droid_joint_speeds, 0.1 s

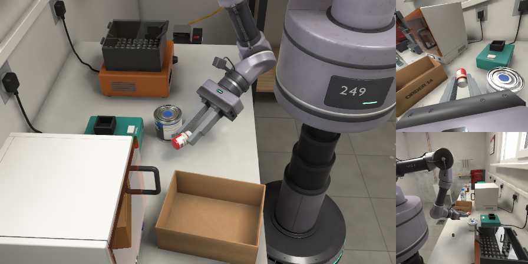R joints 78 75 129 3 -101 -160, 245 -408 74, 62 -64 -46, -73 -69 -2, 27. Torso joints 323. Camera 914 -352 725, -72 -3 -69, -5 100 0

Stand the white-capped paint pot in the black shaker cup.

[-0.24, -0.58, 0.31, 0.13, 0.77, 0.28, 1.00, 0.000]
